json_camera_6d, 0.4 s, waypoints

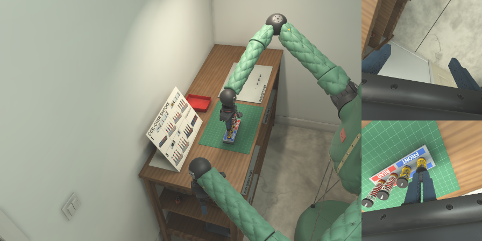R 274 30 1805, 12 73 67, -59 60 -54, 6. L 100 336 1348, 13 73 67, -3 68 -73, 110. Base. Camera 1395, -12 -73 -67
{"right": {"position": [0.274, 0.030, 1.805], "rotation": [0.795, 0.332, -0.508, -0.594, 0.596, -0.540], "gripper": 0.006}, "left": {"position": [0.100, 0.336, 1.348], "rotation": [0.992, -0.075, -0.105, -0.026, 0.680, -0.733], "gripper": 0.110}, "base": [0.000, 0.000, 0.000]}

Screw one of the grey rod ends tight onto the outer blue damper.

{"right": {"position": [0.274, 0.030, 1.805], "rotation": [0.037, 0.673, -0.739, -0.992, 0.116, 0.056], "gripper": 0.000}, "left": {"position": [0.100, 0.336, 1.348], "rotation": [0.992, -0.074, -0.104, -0.026, 0.680, -0.733], "gripper": 0.110}, "base": [0.000, 0.000, 0.000]}
